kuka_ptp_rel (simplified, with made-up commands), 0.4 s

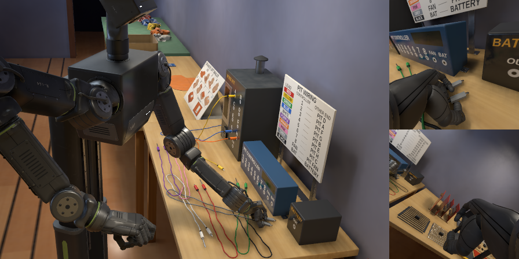R joints 29 127 -82 132 -126 -24 -158, 299 -402 345, 31 14 -94, 85 40 34, 13, tips 14 22 91, 14 58 91, 6 37 62, -9 34 56, -18 33 50. L joints 15 9 -30 58 -37 -62 141, 530 244 7, 53 -4 -85, -9 -100 -1, 13, tips 14 -21 91, 15 -57 91, 5 -37 63, -8 -34 56, -18 -33 50. Torso joints 935. Base. Camera 608 -1103 994, -25 87 -42, 95 29 5

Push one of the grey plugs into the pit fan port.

R: PTP_REL {A1 0.17, A2 -0.02, A3 0.30, A4 0.32, A5 0.25, A6 0.60, A7 -0.09}
R: GRIP(13.3)
L: PTP_REL {A1 0.66, A2 -0.34, A3 0.04, A4 -1.78, A5 -0.23, A6 0.93, A7 0.55}
L: GRIP(13.5)
